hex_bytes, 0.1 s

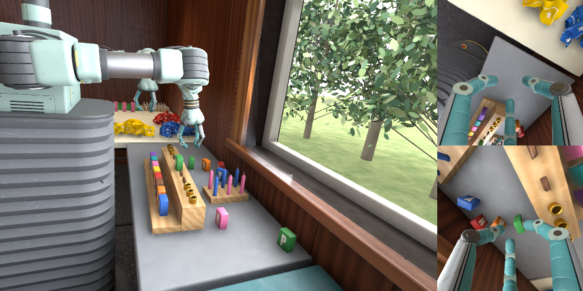R -68 302 983, 14 99 5, -73 7 68, 32, tips 0 -19 146, 31 17 147, -16 10 147. L -332 224 1246, 0 100 0, 20 0 98, 49, tips 0 33 146, 28 -17 147, -28 -17 147. Base. Camera 427, 3 29 96, 99 -11 0

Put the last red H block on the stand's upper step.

73C75287782C7B9802C4E800800800800800800800800800800800800800800800A5E800800800800800800800800800800800800
